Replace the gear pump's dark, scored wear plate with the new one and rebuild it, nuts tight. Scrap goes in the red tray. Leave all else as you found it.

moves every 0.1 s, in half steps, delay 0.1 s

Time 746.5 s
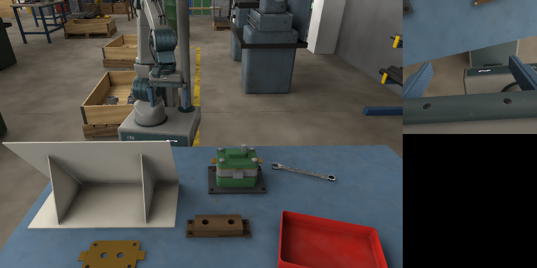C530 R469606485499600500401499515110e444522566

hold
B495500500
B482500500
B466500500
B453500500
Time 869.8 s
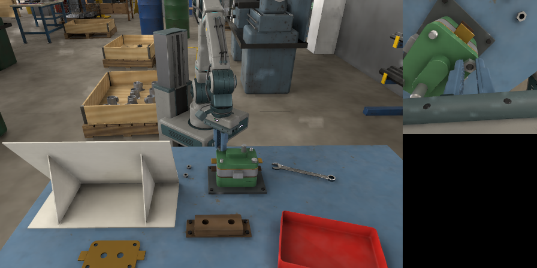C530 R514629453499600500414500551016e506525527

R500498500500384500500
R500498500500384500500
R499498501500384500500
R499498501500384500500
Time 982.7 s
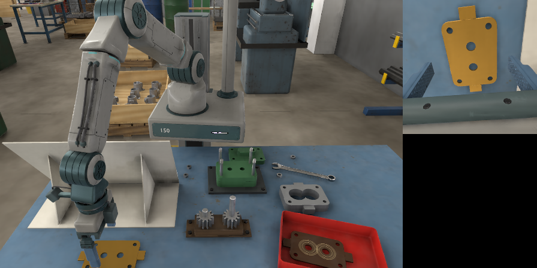C530 R437645370499600500502500600108e454522429

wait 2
R507518501500498500500
R510538504500496500500e495520488
R510550504500496500500e493528483
R509548502e496528483
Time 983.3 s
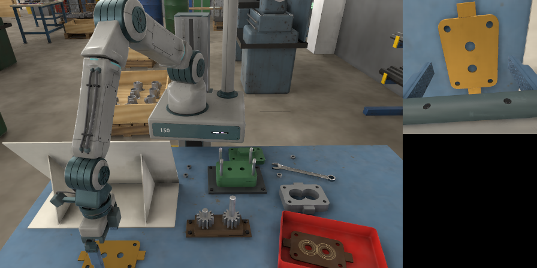C530 R439651371499600500500500600108e453526427

R506540503499498501500e499524486
R503528503
R500514500
hold
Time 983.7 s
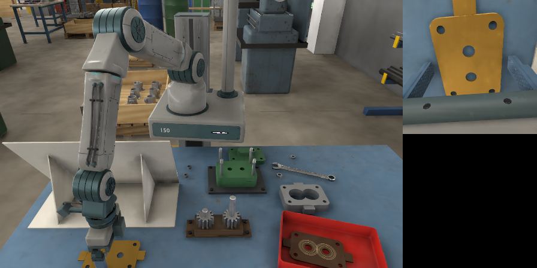C530 R440657371499600499499501600108e453530425

hold
R500498500500500500460
R500498500500500500460
R500500500500500500460
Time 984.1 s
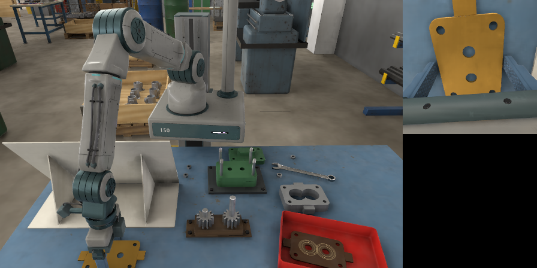C530 R440657371499600499499501600091e453530425

R500500500500500500490
R500500500500500500490
R500500500500500500490
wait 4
R506474500
R517446499
R538418497
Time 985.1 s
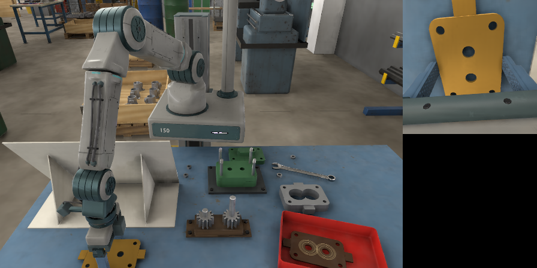C530 R442650371499600500499500600092e455526426

R558408496
R570406494
R575410495
R578414495501502499500
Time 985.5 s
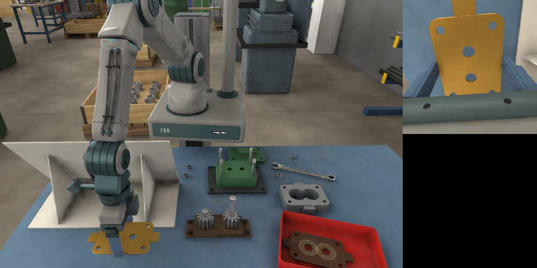C530 R455634370499600499499501600092e465513432

R579416493
R580418492e540462528
R582420493e538464529
R583420494e540468528
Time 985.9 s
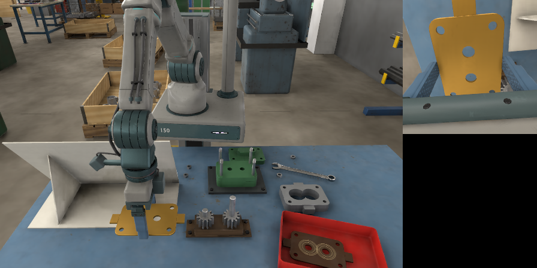C530 R473615368499600500500500600092e474505438

R583420494
R585422493
R585422493
R585422493
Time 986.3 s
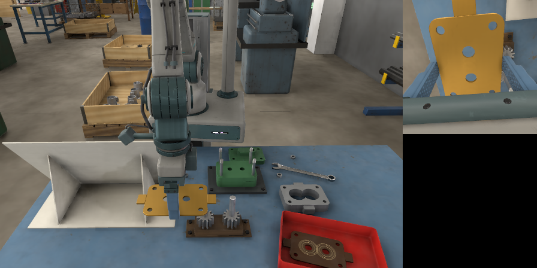C530 R491599366499600500500500600092e482500443

R585422493
R585424493
R586426494500502500500
R586426494
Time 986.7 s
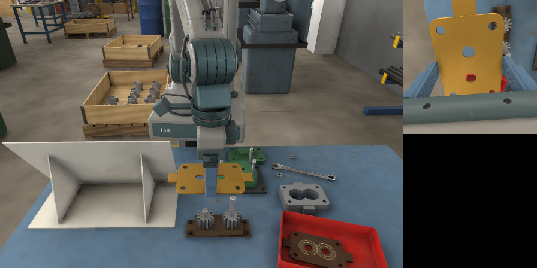C530 R507586365499600500500500600092e490497446

R582428493
R568440494
R549456496
R527476497
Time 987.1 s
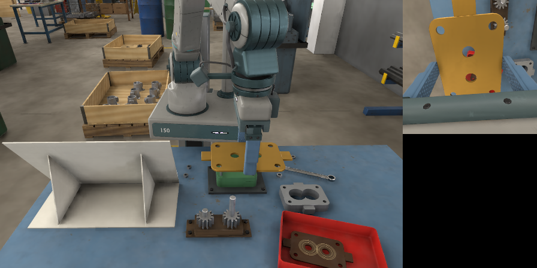C530 R522573363499600500501500600092e496498446

hold
hold
R499496501
hold
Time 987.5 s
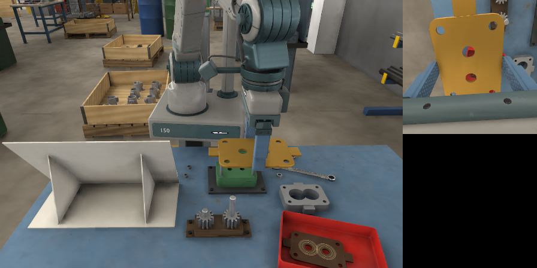C530 R522572363499600500501500600092e496498446

hold
R499498501
hold
R499496501
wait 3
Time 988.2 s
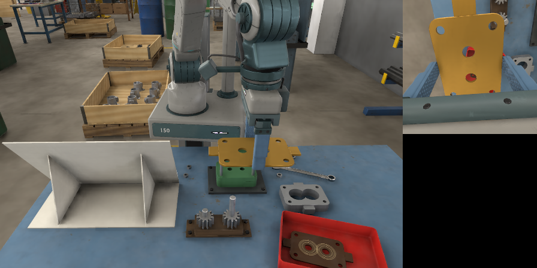C530 R522572363499600500501500600092e496498446

B496500501
B486500500
B472500500
B457500500
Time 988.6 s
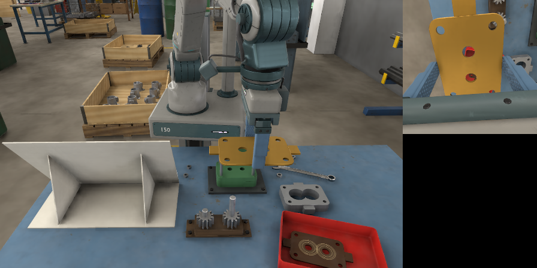C530 R523573368499600500501500600092e497498451

B446500501
B440500500
B438500500
B440500500
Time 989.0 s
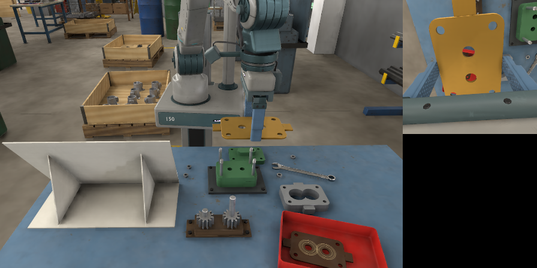C530 R525572393499600500501500600092e499498475

B446500500
B457500500
B471500500
B486500500
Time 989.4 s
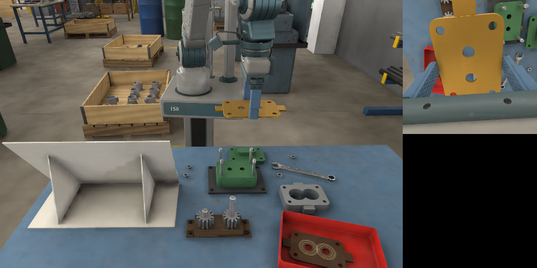C530 R528572412499600499501501600092e501498494

hold
hold
hold
hold
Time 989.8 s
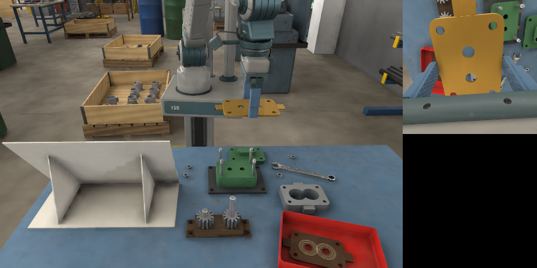C530 R527572412499600500501500600092e501498494

hold
R500502500
R500514500e500516500
R499528501e500532500
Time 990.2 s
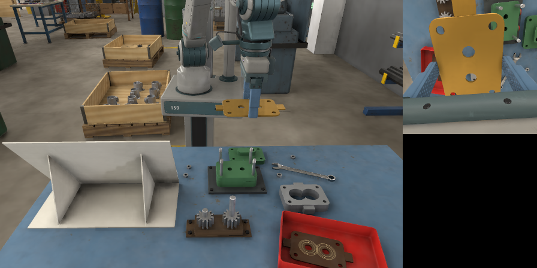C530 R528574412499600500501500600092e501499494

R499540501e500544500
R500546500e500544500
R500550500e501544499
R500546500e500542500
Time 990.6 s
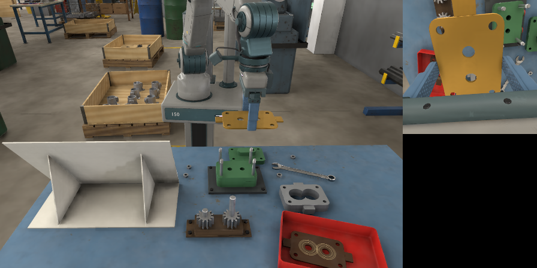C530 R528584412499600500501500600092e501508494

R499540501e500542500
R499538501e499542501
R499540501e500542500
R500538500e500542500
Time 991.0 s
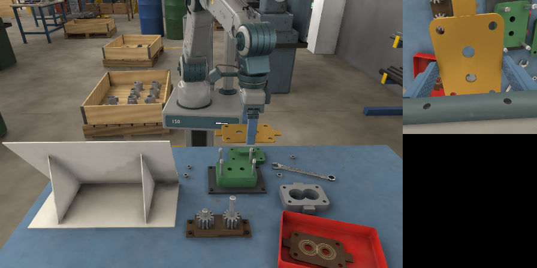C530 R527594412499600500501500600092e501517494

R500536500e500542500
R500538500e500542500
R499538501e500542500
R499540501e500542500
